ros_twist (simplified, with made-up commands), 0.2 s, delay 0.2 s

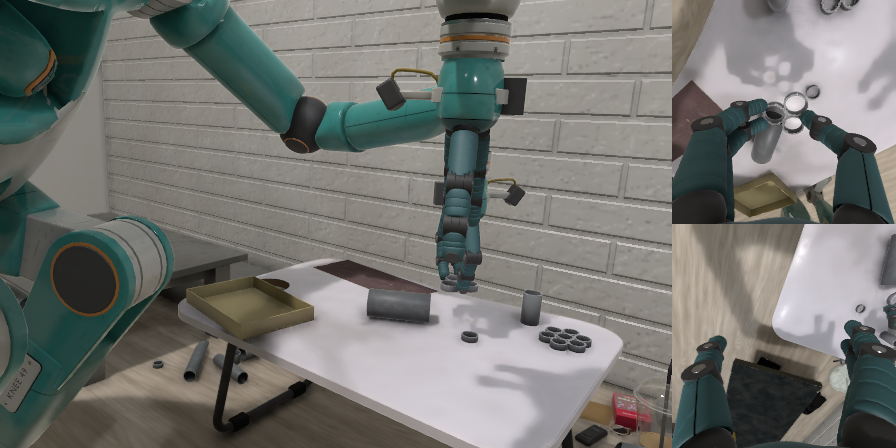R 557 106 459, 0 0 -100, 0 100 0, 126, tips 0 -75 146, 12 74 147, -12 74 147. L 555 349 337, -1 1 -100, 34 -94 -1, 36, tips 0 27 145, 12 -26 146, -12 -26 146. Camera 572 -382 560, -26 94 -21, 96 27 3

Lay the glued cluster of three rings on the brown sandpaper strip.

right_twist: {linear: {x: 0.000, y: 0.000, z: 0.000}, angular: {x: 0.00, y: 0.00, z: 0.00}}
right_gripper: {position: 0.126}
right_thumb: {thumb_x: 0.000, thumb_y: 0.000, thumb_z: 0.000}
right_index: {index_x: 0.000, index_y: 0.000, index_z: 0.000}
right_middle: {middle_x: 0.000, middle_y: 0.000, middle_z: 0.000}
left_twist: {linear: {x: -0.138, y: 0.179, z: 0.014}, angular: {x: 0.00, y: 0.00, z: 0.00}}
left_gripper: {position: 0.021}
left_thumb: {thumb_x: 0.000, thumb_y: 0.000, thumb_z: 0.000}
left_index: {index_x: 0.000, index_y: 0.000, index_z: 0.000}
left_middle: {middle_x: 0.000, middle_y: 0.000, middle_z: 0.000}
